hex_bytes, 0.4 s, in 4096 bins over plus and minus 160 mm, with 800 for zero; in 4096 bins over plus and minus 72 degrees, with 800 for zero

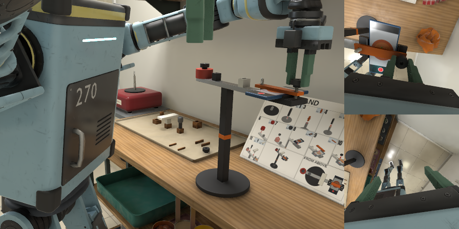R 42 3 440, 0 100 0, -23 0 -97, 110. L 292 112 682, 0 100 0, 50 0 -86, 28. Base. Camera 498, 0 27 96, 100 0 0

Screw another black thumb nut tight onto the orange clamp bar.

80080080080080080000080080185D800800800FCC800800800
